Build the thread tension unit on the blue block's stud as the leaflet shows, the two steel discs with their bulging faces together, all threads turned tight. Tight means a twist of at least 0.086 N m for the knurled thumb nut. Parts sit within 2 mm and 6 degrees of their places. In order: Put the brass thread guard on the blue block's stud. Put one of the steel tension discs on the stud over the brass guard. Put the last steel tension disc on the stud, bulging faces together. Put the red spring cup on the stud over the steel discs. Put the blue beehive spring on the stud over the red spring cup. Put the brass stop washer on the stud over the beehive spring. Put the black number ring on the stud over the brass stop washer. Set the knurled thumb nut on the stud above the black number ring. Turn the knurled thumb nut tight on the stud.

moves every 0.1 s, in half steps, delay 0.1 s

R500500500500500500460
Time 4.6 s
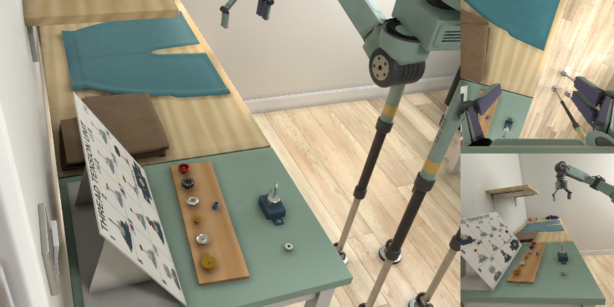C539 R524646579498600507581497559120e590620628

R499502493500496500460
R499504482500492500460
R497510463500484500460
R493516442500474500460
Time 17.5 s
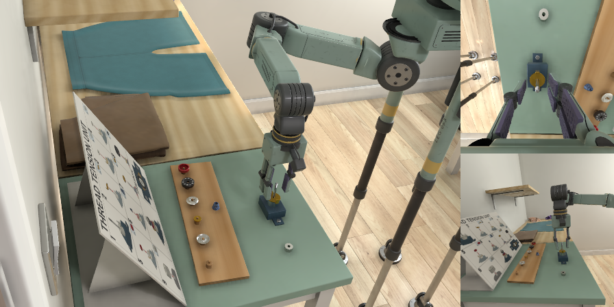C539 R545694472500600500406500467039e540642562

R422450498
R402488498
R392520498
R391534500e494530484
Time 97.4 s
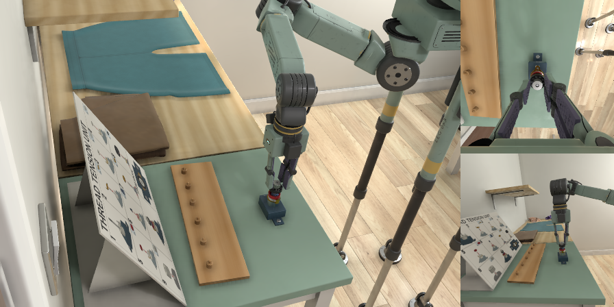C539 R546693472500600500594500534026e544626562

R500500500500454500500
R500500500500412500500
R500500500500388500500
R500500500500384500500
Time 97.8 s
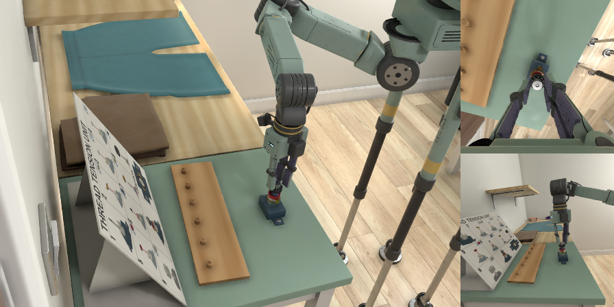C539 R546693472500600500565500576026e543629563

R501500498500382500500
R500500500500384500500e490536498
R502500501500380500500
R500500500500382500500
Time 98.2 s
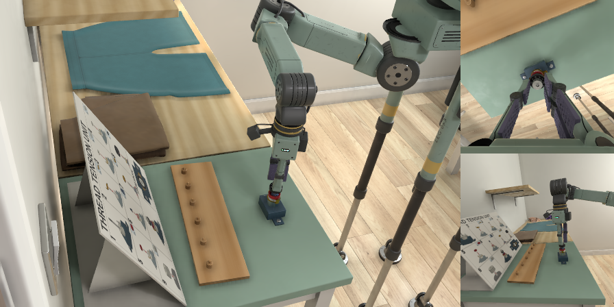C539 R546693472500600500488500599026e541636563

R501500498500384500500
R500500500500382500500
R502500501500384500500
R502500501500380500500
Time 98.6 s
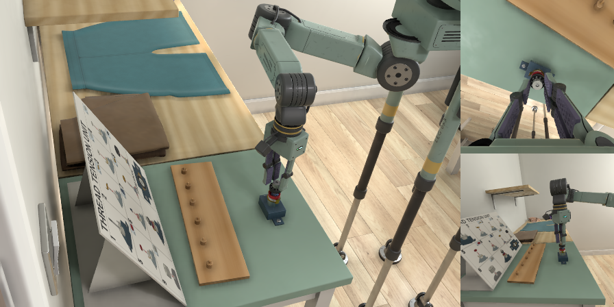C539 R546693472501600500420500559026e540641562

R500500500499380502500
R500502500499382502500
R500500500500384500500e496524494
R500500500500382500500
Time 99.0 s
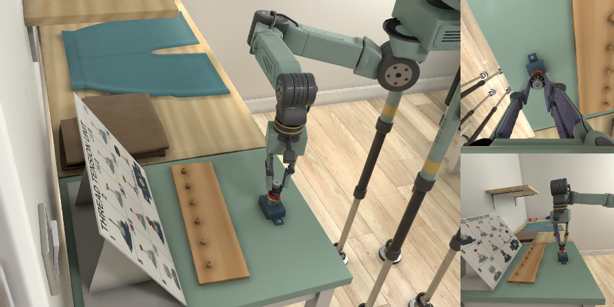C539 R546693472500600500402500480026e539645562

R500500500500382500500e500502500
R499500502500384500500e503484499
R499500502502382501500
R498500499500382500500
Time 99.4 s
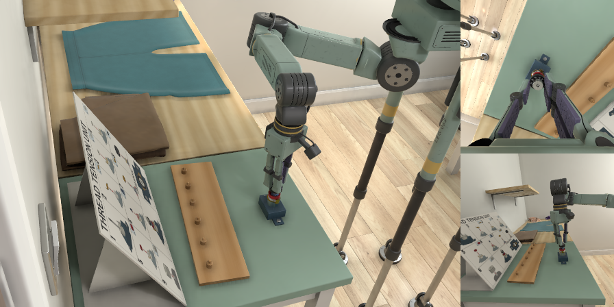C539 R546693473500600500449500414026e539645562

R500502500500382500500
R500500500500382500500e501494498
R500500500500382500500e503480503
R500498500500384500500
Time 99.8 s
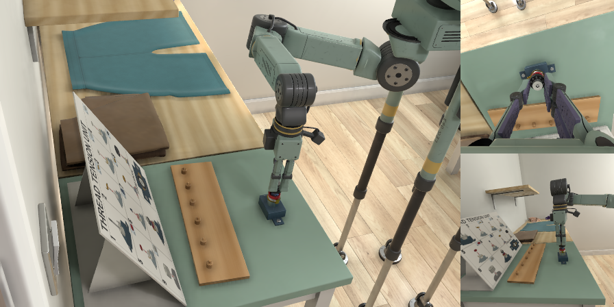C539 R546693472500600500528500404026e539644561

R500500500500382500500
R500500500500382500500
R498500499500382500500
R500500500500388500500
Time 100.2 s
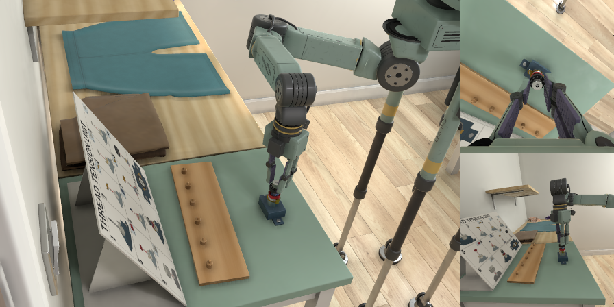C539 R546693472500600500590500456026e539647561

R500500500500430500500
R500500500499470502500
hold
R500500500500500500486
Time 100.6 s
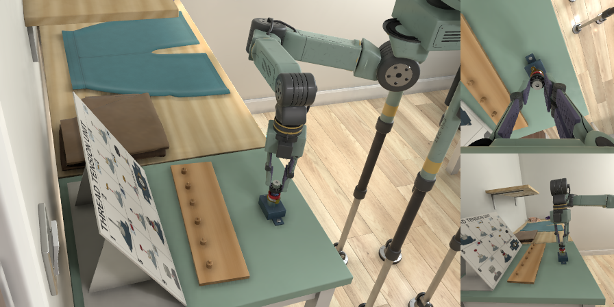C539 R546693472500600500599500487026e539648561

hold
hold
hold
hold
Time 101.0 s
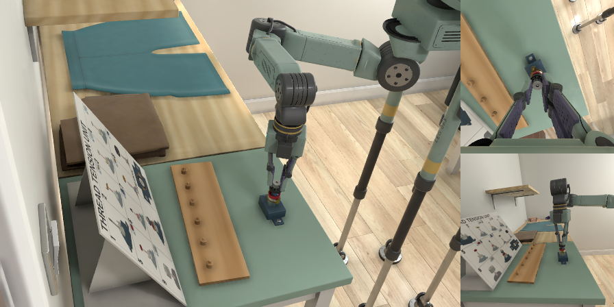C539 R546693472500600500599500486017e539648561

hold
R500500500500508500500
R500500500500546500490
R500500500500588500500
R500500500500612500500
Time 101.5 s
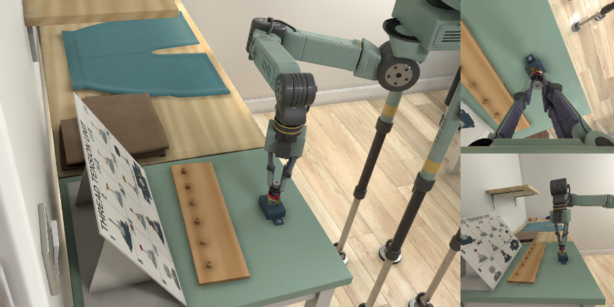C539 R546693472500600500594500466017e539647561

R500500500500616500500
R500500500500618500500
R500500500500616500500e502488501
R500500500500616500500
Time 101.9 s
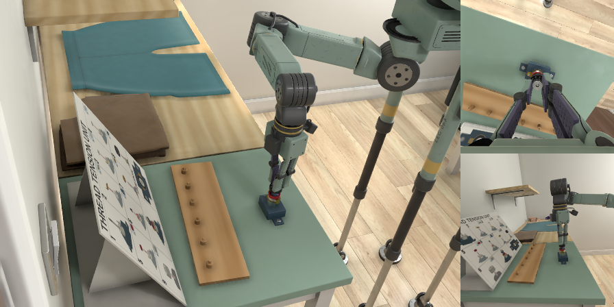C539 R546693472500600500540500408017e539643562

R500500500500618500500
R500500500500620500500
R500500500500618500500
R500500500500616500500
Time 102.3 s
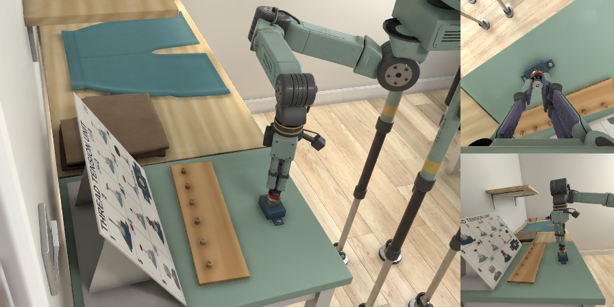C539 R546693472500600500460500408017e540639562

R500500500500618500500
R500500500500616500500
R500500500500616500500
R500500500500618500500
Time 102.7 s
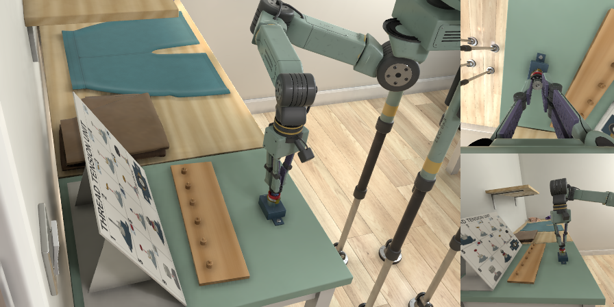C539 R546693472500600500406500467017e541634563

R500500500500620500500
R500500500500618500500
R502500501500616500500
R502500501500616500500e500500500
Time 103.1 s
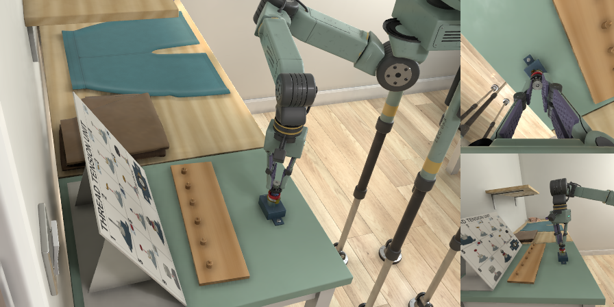C539 R546693472500600500412500548017e543627563

R502500501500616500500
R502500501501618498500e499502502
R502500501501616498500e497510503
R502500501501616498500
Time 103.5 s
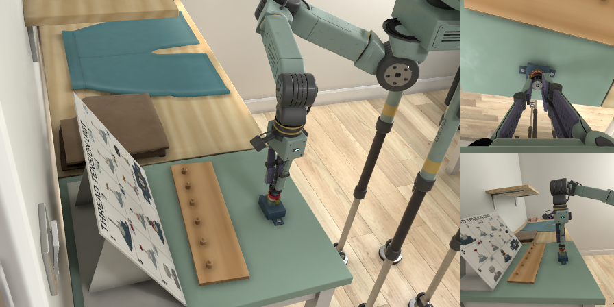C539 R546693472500600500475500597017e543628563

R502500501500618500500e503494499
R502500501500618500500e498504499
R502500501500618500500
R502500501501616498500
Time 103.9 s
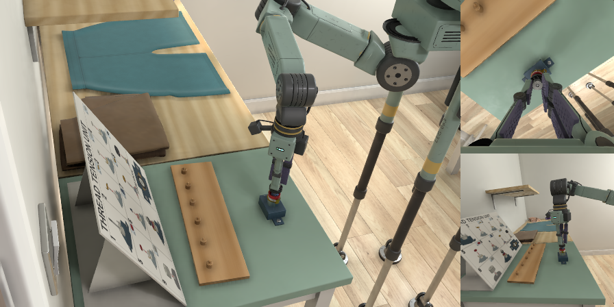C539 R546693472499600500554500584017e543627563

R502500501500610500500e510474498
R502500501500570500500
R502500501500530500500
hold
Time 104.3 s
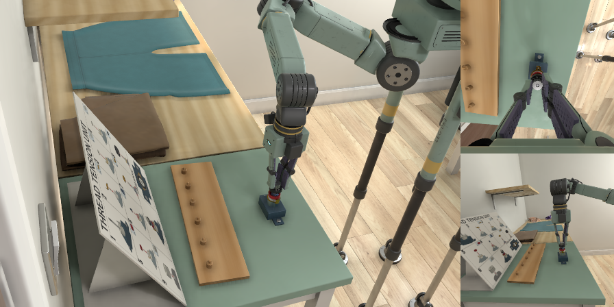C539 R546693472499600500593501536017e545623562

hold
R500500500500500500510
R500500500501500498509
hold
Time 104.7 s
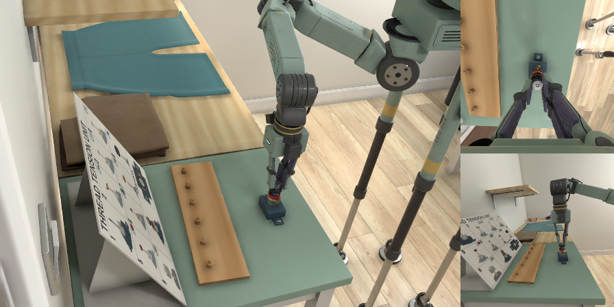C539 R546693472499600500594500535018e545623562

hold
R500500500500492500500
R500500500499454502500
R500500500498412499500
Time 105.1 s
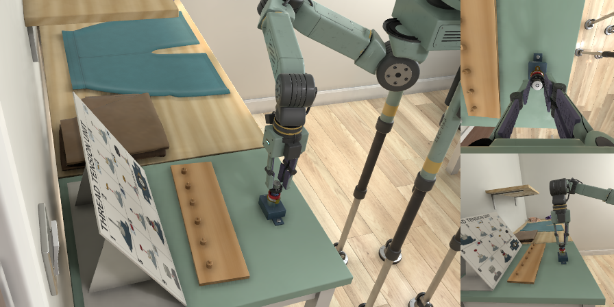C539 R546693472500600500592500539026e544624562

R500502500500386500500
R500500500500384500500
R503500499500382500500
R501500498500384500500
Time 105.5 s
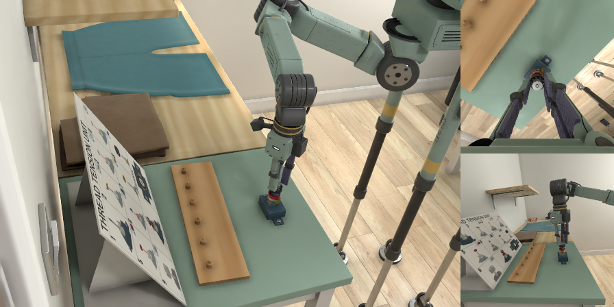C539 R546693472500600500538500592026e542631563

R500500500500382500500e490536498
R500500500500382500500
R500500500500382500500
R500500500500382500500
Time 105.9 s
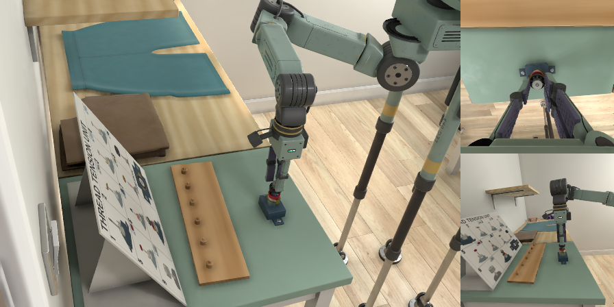C539 R546693472500600500458500591026e541637562

R502500501500382500500
R500500500500384500500
R502500501500382500500
R500500500500386500500
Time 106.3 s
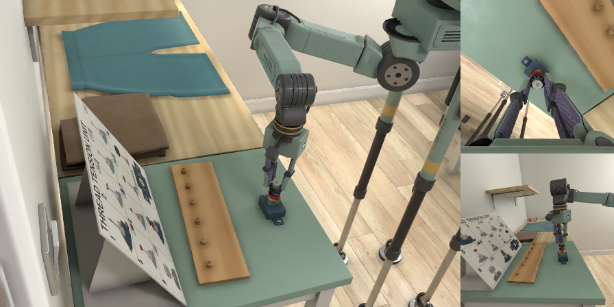C539 R546693472500600500405500530026e540641562

R500502500500384500500
R500500500500384500500
R500500500500384500500e496524498
R500500500500380500500
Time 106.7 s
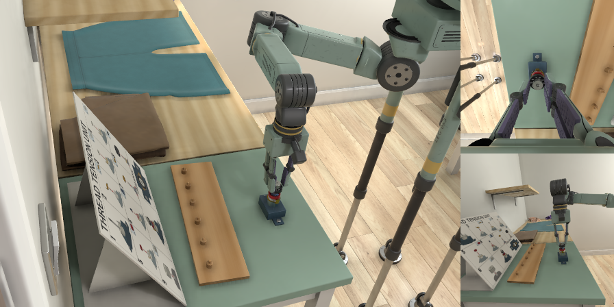C539 R546693472500600500413500452026e539645561

R500502500500382500500e501494503
R500500500500384500500
R499498502500384500500
R498500499500384500500
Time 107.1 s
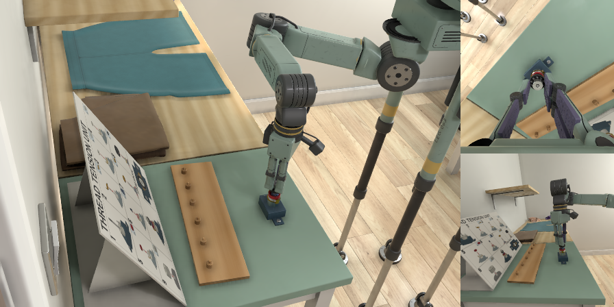C539 R546693472500600500478500403026e539646561

R498500499500384500500
R500500500500382500500e502484505
R500500500500382500500
R500500500500382500500
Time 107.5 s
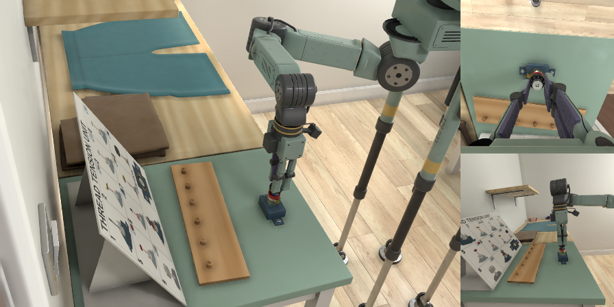C539 R546693472500600500556500417026e539645561

R500502500500384500500
R500500500500392500500
R500500500500430500500
hold
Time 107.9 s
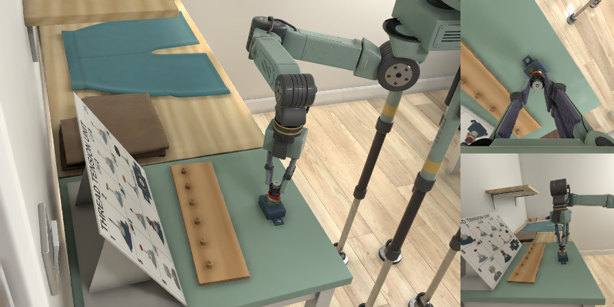C539 R546693472500600500598500480026e539648561

R500500500
R500498500500500500474
hold
hold
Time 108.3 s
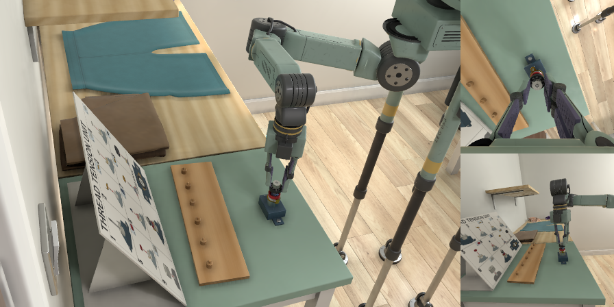C539 R546693472500600500599500485023e539648561

hold
hold
hold
R500500500500508500500
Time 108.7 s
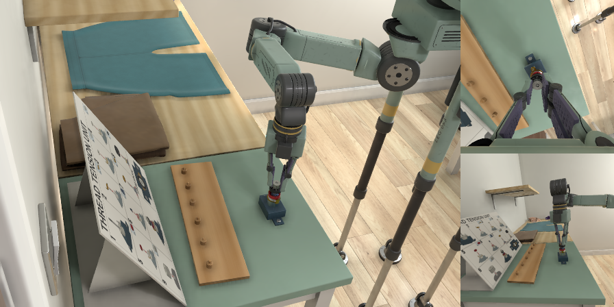C539 R546693472500600500599500485017e539648561

R500502500500546500500
R500502500500588500500
R500502500500610500500
R500502500500616500500
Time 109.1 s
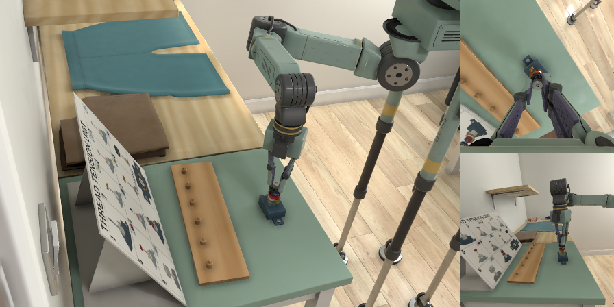C539 R546693472500600500585500448017e539646561

R502502501500618500500
R500502500500616500500
R500502500500616500500
R500500500500616500500
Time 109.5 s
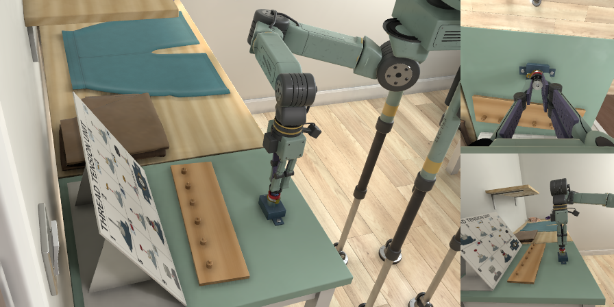C539 R546693472500600500520500402017e540641562

R500502500500618500500
R500502500500616500500
R500500500500620500500
R500500500500618500500
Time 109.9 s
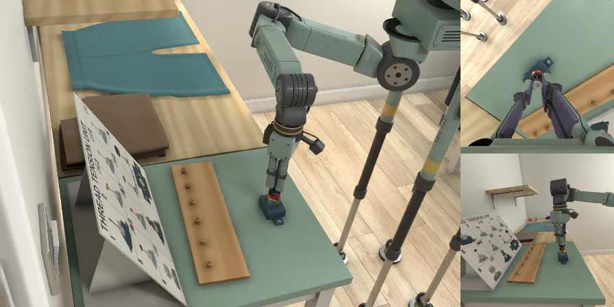C539 R546693472500600500442500419017e541636562

R500500500500620500500
R500500500500618500500
R500500500500618500500
R500500500500616500500
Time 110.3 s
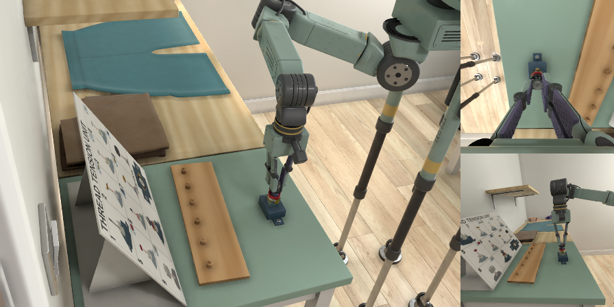C539 R546693472500600500401500488017e542630563

R500500500500620500500e504486500
R500500500500618500500e500502500
R500500500500616500500
R502500501500616500500e502494501
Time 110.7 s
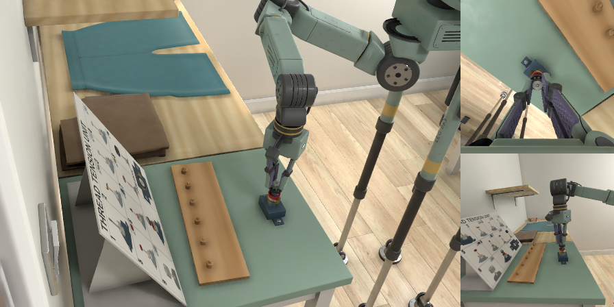C539 R546693472500600500424500565017e543628562

R502500501500618500500e499502502
R502500501500618500500
R502500501498618499500e498506499
R502500501499620497500e497506501
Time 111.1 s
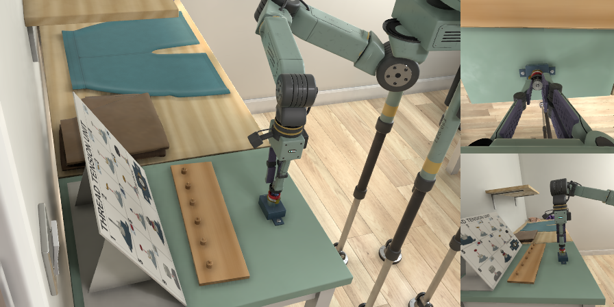C539 R546693472500600500497500600018e543627563

R500502500499618497500
R500502500501618498500e500500500
R502500501502618501500e498506499
R500500500500610500500
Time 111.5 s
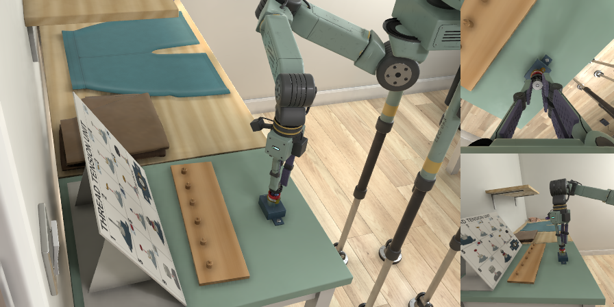C539 R546693472500600500571500571018e543628563

R502500501500572500500
R502500501500530500500
hold
hold
